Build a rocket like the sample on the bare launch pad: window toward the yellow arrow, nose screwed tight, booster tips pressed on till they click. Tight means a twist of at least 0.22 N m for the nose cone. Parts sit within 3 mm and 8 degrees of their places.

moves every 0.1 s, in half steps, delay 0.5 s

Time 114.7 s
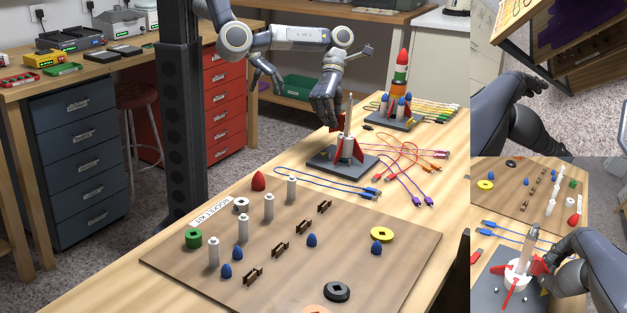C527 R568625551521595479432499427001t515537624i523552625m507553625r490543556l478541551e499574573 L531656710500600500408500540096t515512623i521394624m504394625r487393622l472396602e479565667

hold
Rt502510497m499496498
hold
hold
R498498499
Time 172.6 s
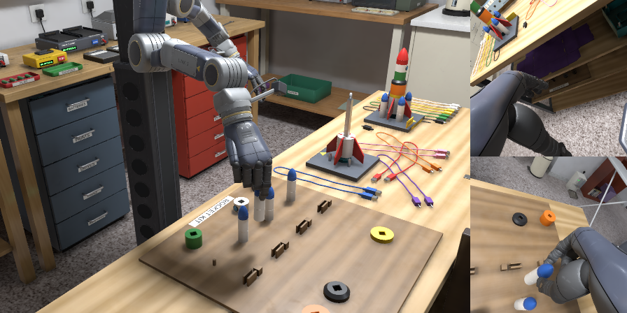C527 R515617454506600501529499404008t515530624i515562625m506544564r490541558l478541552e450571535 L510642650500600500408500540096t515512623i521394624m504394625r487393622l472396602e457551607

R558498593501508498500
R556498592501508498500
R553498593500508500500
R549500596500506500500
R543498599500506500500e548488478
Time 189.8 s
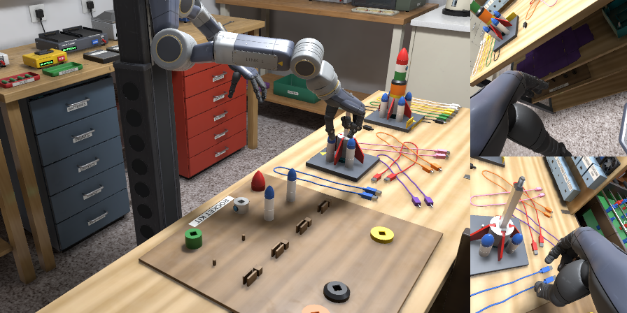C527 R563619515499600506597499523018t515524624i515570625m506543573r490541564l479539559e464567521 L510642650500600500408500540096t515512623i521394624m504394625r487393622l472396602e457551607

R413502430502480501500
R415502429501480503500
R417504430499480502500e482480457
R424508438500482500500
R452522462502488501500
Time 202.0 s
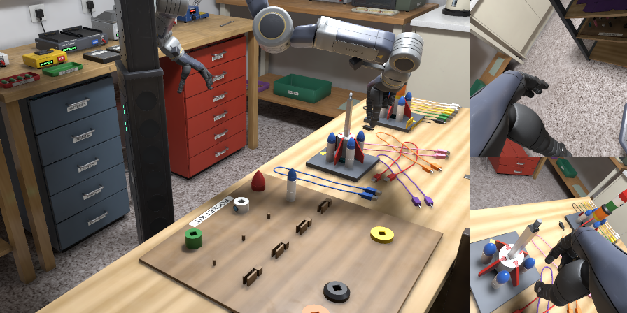C527 R589617537493600501510499599018t515523625i515570625m507543572r490542563l478539557e522557528 L463642676500600500407500464096t515512623i521394624m504394625r487393622l472396602e455551608

R453494451500536500500
R449494455498536499500r500499501
R448494457498536499500
R444496460500536500500e478520547
R440496464500538500500e488520557
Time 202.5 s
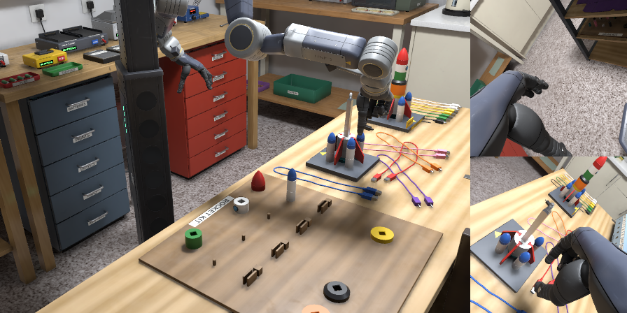C527 R579616522493600504544500590019t515523625i515570625m507544574r490541565l479539559e508563530 L463642676500600500407500464096t515512623i521394624m504394625r487393622l472396602e455551608

R435498469499538502500e491518556
R431498468499536502500e493514553
R426500473499536502500e495510549
R424498474499536502500e496508547
R423498475500536500500e497506541
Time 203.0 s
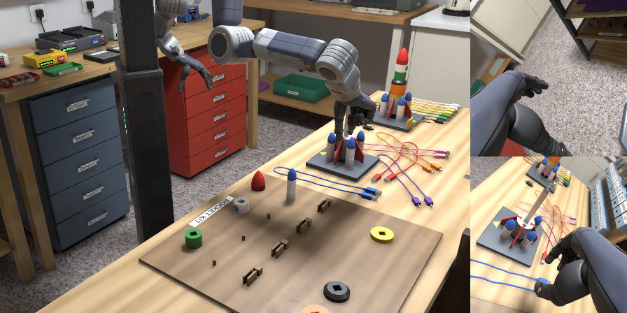C527 R564615510496600506573499569019t515523625i515570625m507544574r490540566l479539559e498568539 L463642675500600500407500464096t515512623i521394624m504394625r487393622l472396602e455551608

R424500476500536500500e498504535
R426504477499536502500e500502530
R434510479499534502500e501500523
R460522486500524500500e502500517
R487530495500512500500
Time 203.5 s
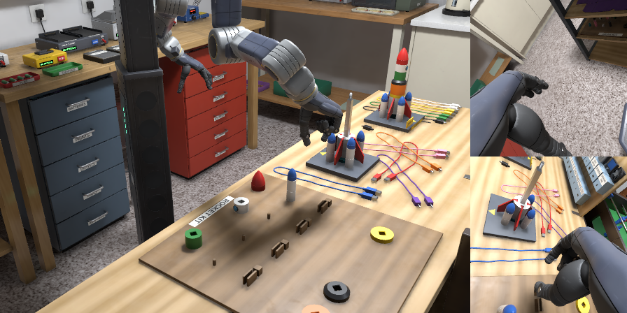C527 R545615502498600506592500539019t515523625i515570625m507544574r490540566l479539559e496572553 L463642675500600500407500464096t515512623i521394624m504394625r487393622l472396602e455551608

R500522500
hold
hold
hold
hold
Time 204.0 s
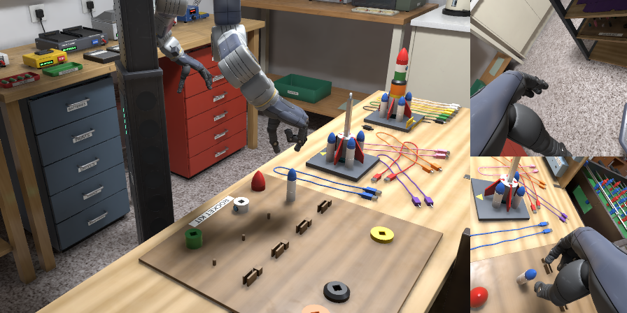C527 R529618497500600507599499512019t515523625i515570625m507544574r490540566l479539559e496572561 L463642676500600500407500464096t515512623i521394624m504394625r487393622l472396602e455550608

hold
hold
R502500501
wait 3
R506518501
R512538502
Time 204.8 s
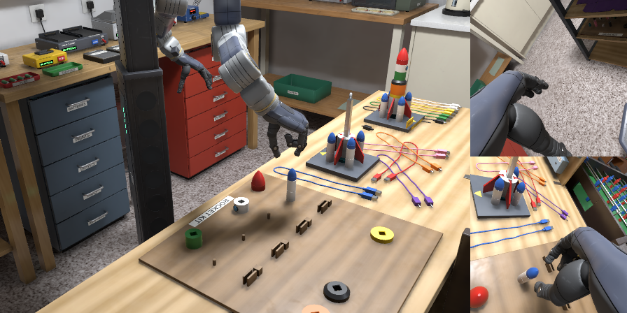C527 R530620497499600507599500511019t515523625i515570625m507544574r490540566l479539559e496572561 L463642676500600500407500464096t515512623i521394624m504394625r487393622l472396602e455551608

R514554503
R512560502
R505552503
R499534502
R497516501
hold
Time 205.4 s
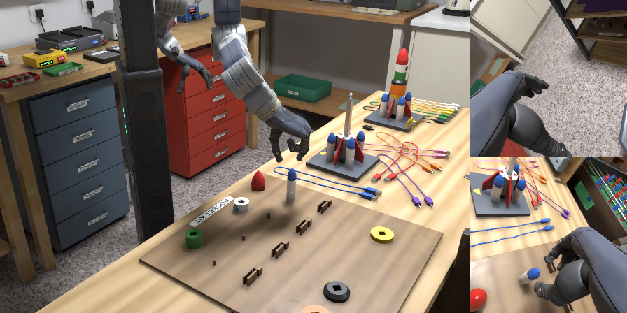C527 R531625497499600507599500511019t515523625i515570625m507544574r490540566l479539559e496572561 L463642676500600500407500464096t515512623i521394624m504394625r487393622l472396602e455551608

hold
hold
hold
Rt500510500i500492500
Rt500513500i501488500
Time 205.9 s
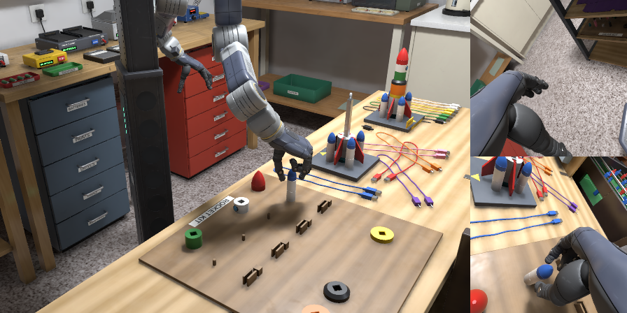C527 R533636497499600507599500511019t515523625i515570625m507544574r490540566l479539559e497572560 L463642675500600500407500464096t515512623i521394624m504394625r487393622l472396602e455551608

Rt500509499i501491500
Rt500505498i500496498m500500499r500500499
Rt501507497i501494497m500500497r500500497l500500497
R499496502
R499478502t501508498i501493498m500500497r500500497
R505454503500498500500m500500497r500500497l501501498
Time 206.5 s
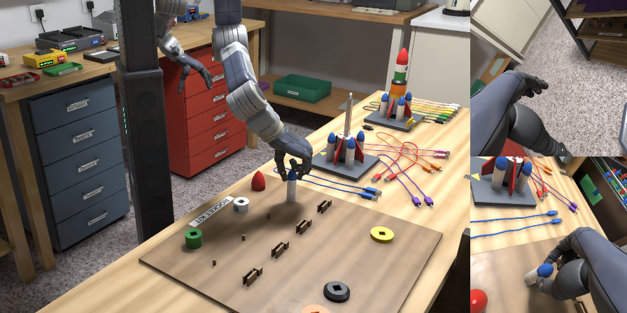C527 R533636497499600507599500511008t515531625i516563626m507544574r490540566l479539559e497572560 L463642676500600500407500464096t515512623i521394624m504394625r487393622l472396602e455551608

R523434508499490502500
R544426516501480503500m500500497r500500497l500501498
R562434523500470504500
R574448527500464504500m500500497r500501498l500500498
R576458526501462503500
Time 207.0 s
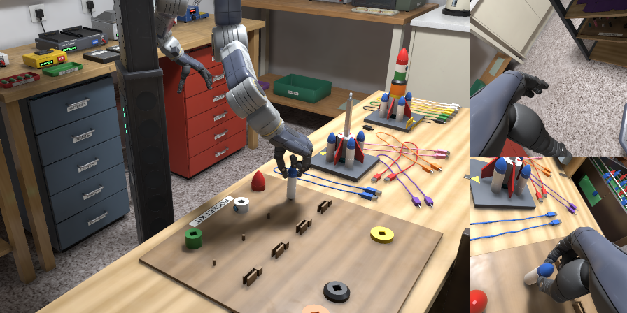C527 R533633497499600507599500511007t515532624i516563625m507544571r490540562l479539556e497572561 L463642675500600500407500464096t515512623i521394624m504394625r487393622l472396602e455551608

R570462525499464502500m500500497r500501499l500501498
R556468522499464502500
R542474519500462500500r500501499
R534478518501462498500
R529480517501464498500
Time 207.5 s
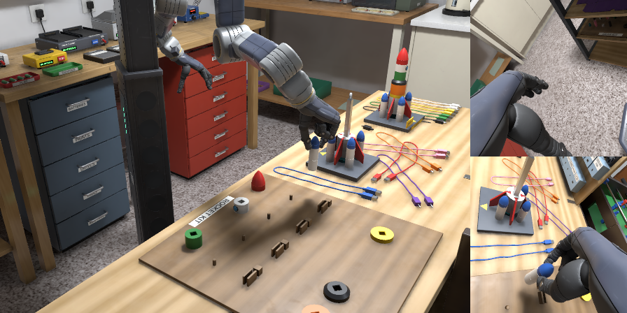C527 R550616502494600506592503539007t515532624i516563625m507544566r490541559l478541553e501572555 L463642676500600500407500464096t515512623i521394624m504394625r487393622l472396602e455551608

R525482517503464499500
R521486516503462499500
R522486514501462498500
R519486515501464498500
R517488515503464499500
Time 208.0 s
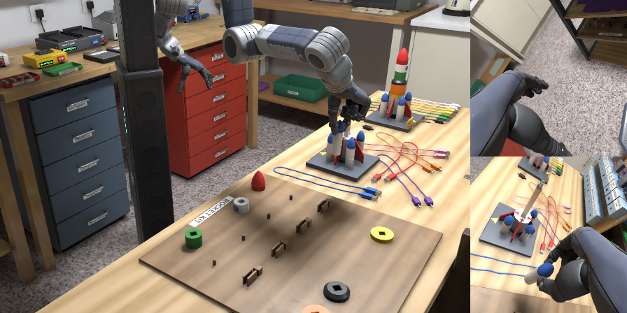C527 R562610507492600503576504565007t515532624i516563625m507544564r490542558l478542552e507570548 L463642675500600500407500464096t515512623i521394624m504394625r487393622l472396602e455551608

R517490515503462499500
R519488515503462499500
R519488516503464499500
R519490519503464499500
R520492522501464498500e522482480
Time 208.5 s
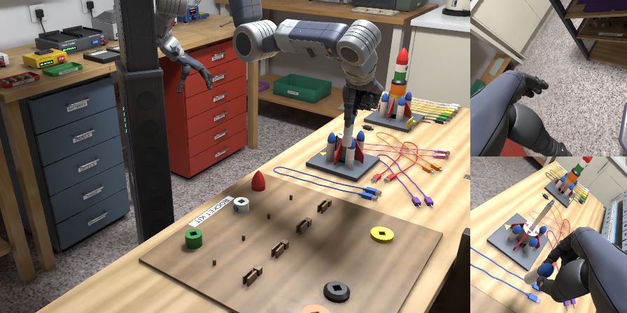C527 R568606511492600502548502587007t515532624i516563625m507544564r490542558l478542552e513566541 L463642676500600500407500464096t515512623i521394624m504394625r487393622l472396602e455551608

R519494524501462498500e518482478
R518496525503462499500e518482478
R518496530503464499500e522480480
R519498533500464500500e523480487
R521502538500464500500e529482497
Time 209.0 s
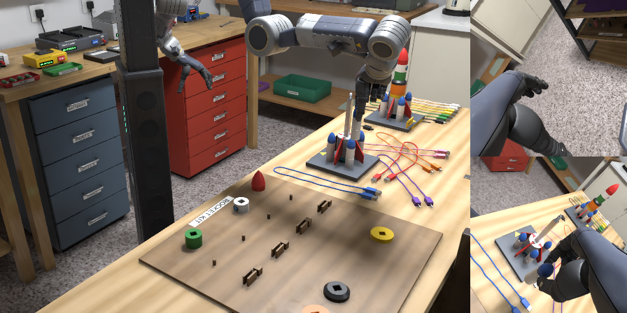C527 R574604515492600501515500599007t515532624i516563625m507544564r490542558l478542552e521562535 L463642676500600500407500464096t515512623i521394624m504394625r487393622l472396602e455551608

R523504543501464498500
R523504543501464498500
R522504545501462498500
R522504545501462498500
R522506545500464500500
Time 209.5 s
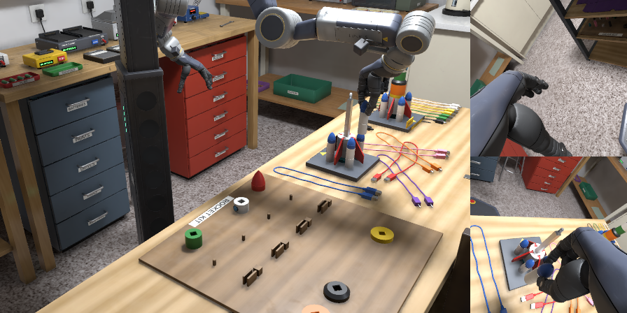C527 R580603522492600499479499598007t515532624i516563625m507544564r490542558l478542552e526556530 L463642675500600500407500464096t515512623i521394624m504394625r487393622l472396602e455551608

R520506544500464500500
R517506545501462498500
R511506544501462498500
R503506542500464500500
R493510544500464500500
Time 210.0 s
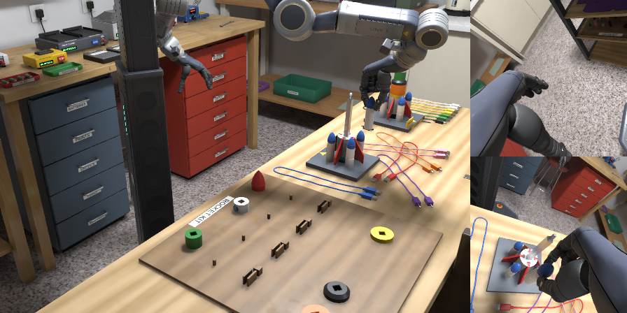C527 R587605534494600497447499585007t515532624i516563625m507544564r490542558l478542552e535552533 L463642676500600500407500464096t515512623i521394624m504394625r487393622l472396602e455551608

R483512545501462498500
R471512543501462498500e485516508
R458514541498464499500e478516491
R446518539498464499500e469520482
R440524537500464500500e467522481
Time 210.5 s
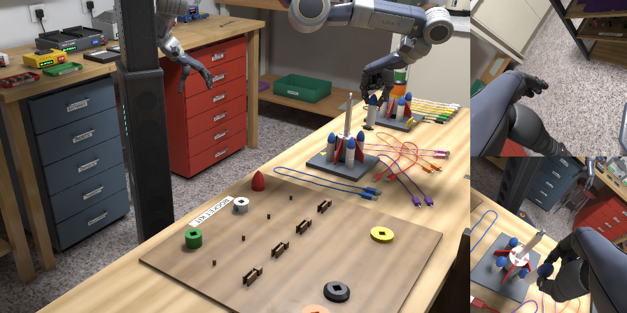C527 R591608546495600496421498561007t515532624i516563625m507544564r490542558l478542552e544548539 L463642676500600500407500464096t515512623i521394624m504394625r487393622l472396602e455551608

R446540526500468500500e474514484
R459554510500476500500e485504485
R477552497502488501500e497496489
R493540487500496500500e503496495
R498522490e503496499
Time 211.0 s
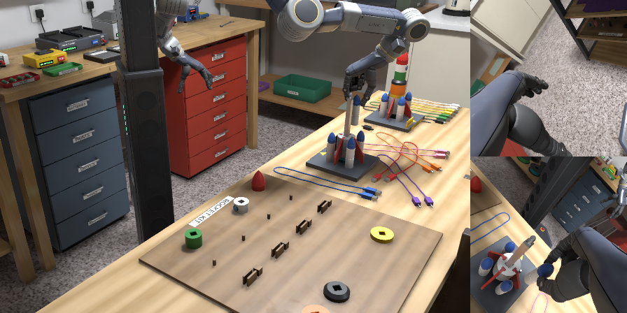C527 R582612557498600493404500529007t515532624i516563625m507544564r490542558l478542552e539553540 L463642676500600500407500464096t515512623i521394624m504394625r487393622l472396602e455550608

hold
hold
hold
hold
hold
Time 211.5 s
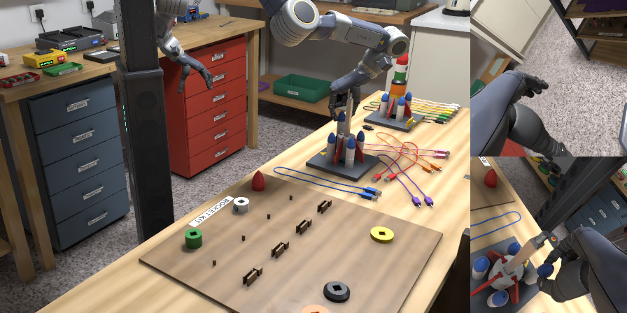C527 R575625558499600493401500515007t515532624i516563625m507544564r490542558l478542552e535554536 L463642676500600500407500464096t515512623i521394624m504394625r487393622l472396602e455551608

R500504496501500503500
R503510490
R504514493
R499514497
R497514501
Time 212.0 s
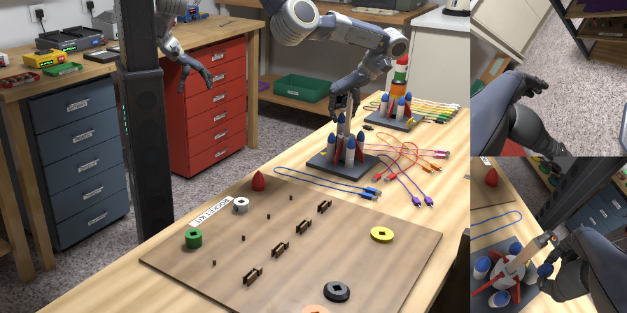C527 R575625558499600493401500515007t515532624i516563625m507544564r490542558l478542552e535554536 L463642676500600500407500464096t515512623i521394624m504394625r487393622l472396602e455551608

R496514503
R497516501
R497516501
R497516501
R497516501
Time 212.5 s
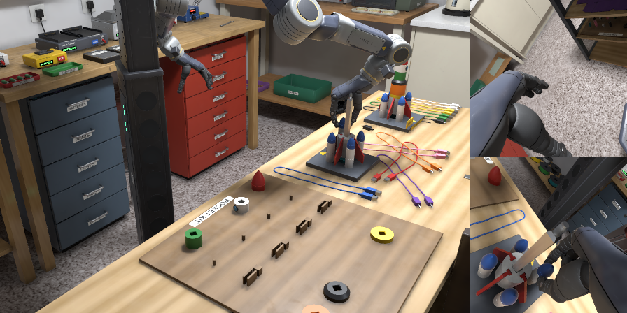C527 R575629556498600493401499515007t515532624i516563625m507544564r490542558l478542552e537553538 L463642676500600500407500464096t515512623i521394624m504394625r487393622l472396602e455551608

R497510501
hold
hold
hold
hold
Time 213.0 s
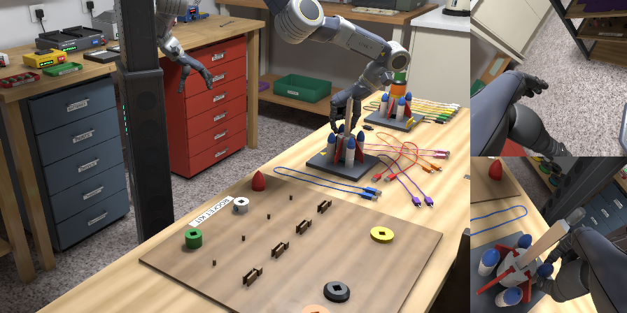C527 R575634556498600493401499515007t515532624i516563625m507544564r490542558l478542552e538553540 L463642676500600500407500464096t515512623i521394624m504394625r487393622l472396602e455550608

hold
hold
hold
hold
Rt501504499i500496499
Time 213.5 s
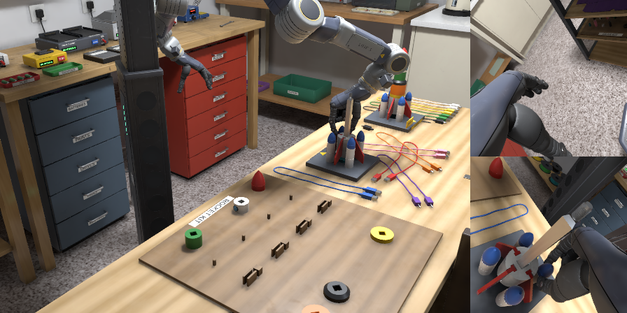C527 R575635556498600493401499515007t515532624i516563625m507544564r490542558l478542552e538553541 L463642676500600500407500464096t515512623i521394624m504394625r487393622l472396602e455550608

Rt500501500i500499500
Rt500498500i500502500
R497496501t500497500i500503500
R497480501t500496500i500504500
R495460504499500502500t500495500m500500501
R495444518t500496500i500502500m500499505r500498503l501498503
R493436530t500497500i500501500m500500506r500497504l500499503
R493444535i500501500m499500506r500499506l501497504e499496488
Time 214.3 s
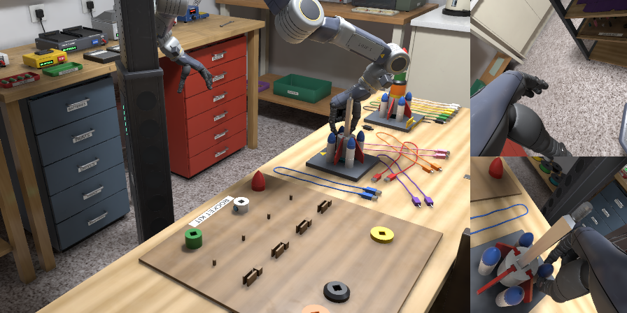C527 R575634556498600493401499515009t515530624i515565625m507544564r490542558l478542552e538553541 L463642676500600500407500464096t515512623i521394624m504394625r487393622l472396602e455550608

R492462532i500501500m500500502l500499505e508490489
R495480518m500500502r500501503e506490492
R497492505m500500502r500500502
Rr500500502
Rm500500502
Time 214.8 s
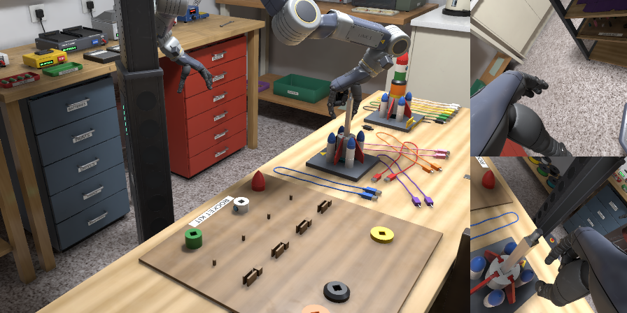C527 R575622561497600493401498515016t515525624i515569625m507544569r490539561l478540555e536554538 L463642676500600500407500464096t515512623i521394624m504394625r487393622l472396602e455550608

Rm500500502
hold
hold
Rt500499500i499502500
Rt500491502i499511502
Rt500479502i500520502
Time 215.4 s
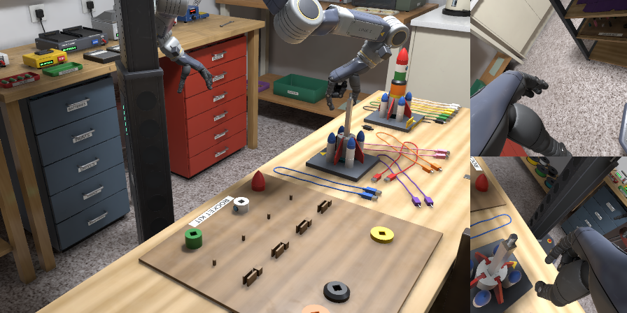C527 R574618564497600493401498515017t515524624i515570625m507543574r490540566l478539559e537552536 L463642676500600500407500464096t515512623i521394624m504394625r487393622l472396602e455551608

Rt500472500i500529499
Rt501473497i501524497
hold
Rt500492498
hold
Ri500502499
R499494502500504500500t500508501i500492501
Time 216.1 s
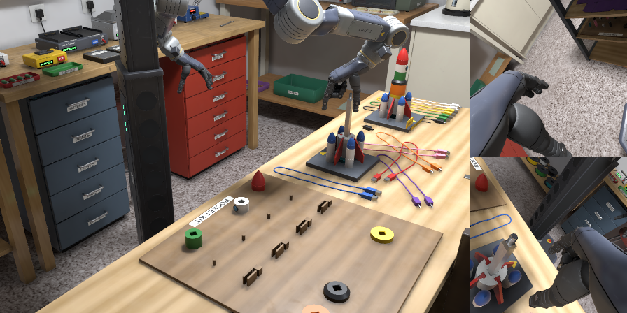C527 R574618564497600493401498515055t515500626i515597626m506543574r490540566l478539559e537552536 L463642676500600500407500464096t515512623i521394624m504394625r487393622l472396602e455551608

R502486501498512499500t500511501i500488501e504490488
R503476499496520498500t500514501i500490500e508482477
R503466499496530500500t500511496i500495498e508478472
R504458500496536503500t500511490i500493489e507474470
R504456500496538503500t500509493i499494495e506472467
R505458498495538502500t500506501i500495500m500500498r500500498l501500499e501476469
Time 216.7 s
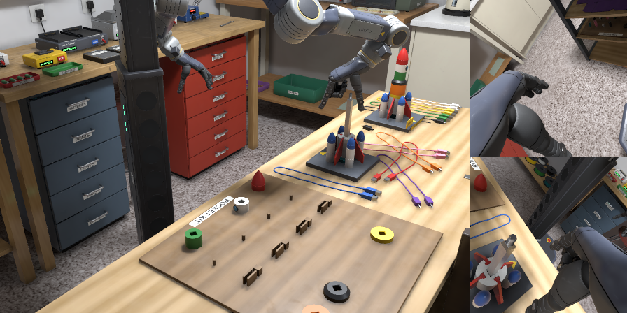C527 R574618564497600493401498517062t515493624i515597626m506543574r490540566l478539559e537552536 L463642676500600500407500464096t515512623i521394624m504394625r487393622l472396602e455551608

R505458498495538502500t500500499i500498494m499500500r499500500l501500501e500478470
R506456501496538503500t500500496i500499497e497480471
R504456500496538503500t500503496i500498499m500500499r500500499l500500499e491488477
R505458498496538503500t500500495i500501496m500500501r501500500l500500501e490490477
R505458498498538504500t500501501i500498498m501500500l500500499e491482473
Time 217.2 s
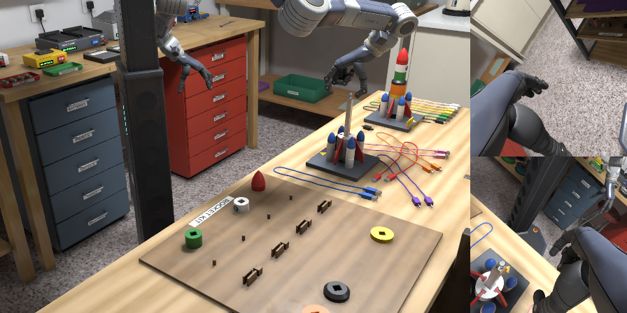C527 R576607563493599490413499549037t515512618i515584621m506543574r490540566l479539559e539545527 L463642676500600500407500464096t515512623i521394624m504394625r487393622l472396602e455550608

R507458499498538504500t500497499i500501496m500500501r500500501l500500501e491486475
R507458499496536503500t500501499i500500501e487494482
R504458500496536503500t500505498i501496500m500500498r499501498l500500499e485498485
R505456498498538504500t499500500i500500499m500501500r500501500l501500500
R505458498498538504500t500503500i500497498m500500499r500500499l500500499
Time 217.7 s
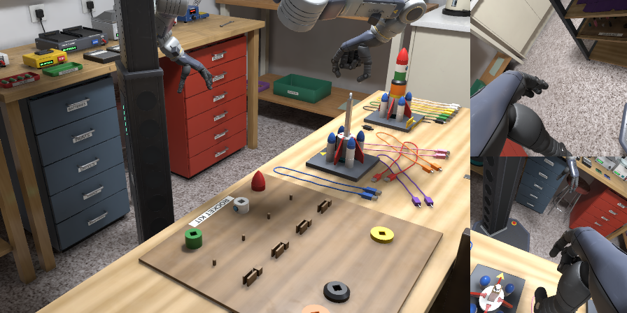C527 R578597563487599490433499574034t516513614i515581615m506543574r490540565l479539559e537542521 L463642676500600500407500464096t515512623i521394624m504394625r487393622l472396602e455551608

R505458498497538505500t500505500i500494498m500500497r500500497l501500497
R505458498497538505500t500498498i500503499m500500501r500500501l500500501
R505458498500536504500r500500502
R503464499501530503500r500500502l500500502
R500474500499522502500r500500501e490496488
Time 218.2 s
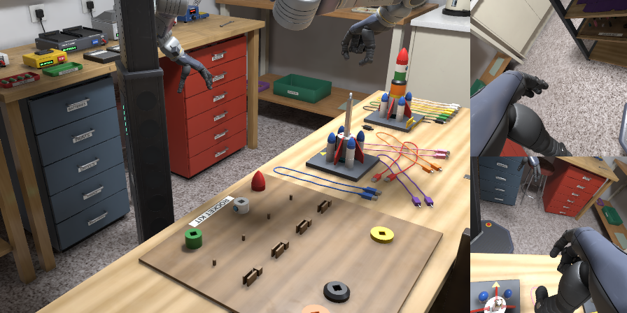C527 R580585562481598494463499593032t515514614i516579614m506544573r490541565l479539559e534539516 L463642676500600500407500464096t515512623i521394624m504394625r487393622l472396602e455550608

R500484500499514502500t500499500
hold
R497498501500502500500
hold
R496498503
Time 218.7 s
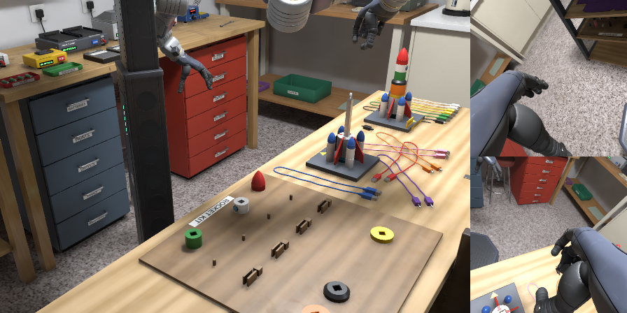C527 R582575562476597500495499600035t515513612i515582613m506544574r490540566l479539560e529540513 L463642676500600500407500464096t515512623i521394624m504394625r487393622l472396602e455550608

hold
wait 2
B499499497
B497497487
B495495472
B492493457
